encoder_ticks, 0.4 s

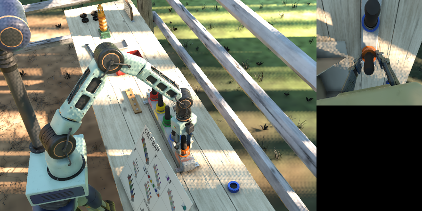R joints -24 39 -19 101 17 43 61, 527 82 99, 0 0 -100, 90 43 0, 47. Torso joints 396. Base. Camera 272 -948 1268, 11 75 -65, 98 -19 -5
1777,2486,1833,3199,2242,2537,2738,47,396,0,0,2048

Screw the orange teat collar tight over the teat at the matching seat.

1666,2518,1682,3204,2383,2567,3216,41,396,0,0,2048
